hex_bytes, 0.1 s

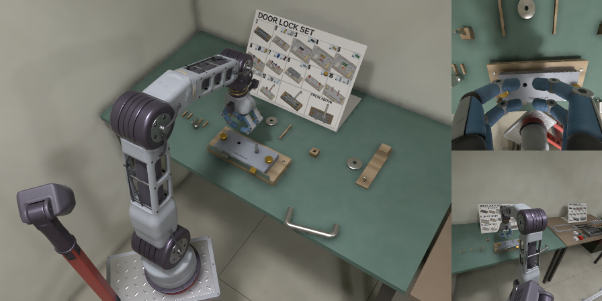R -47 1026 940, 1 100 -2, 79 -2 -61, 17, tips 19 -17 130, 18 16 130, -18 16 130, -18 -16 130. Base. Camera 1143, -8 77 63, 100 10 0

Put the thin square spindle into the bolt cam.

8AD6D77F78048047F2DDE800800800800800800800800800800800800800800800
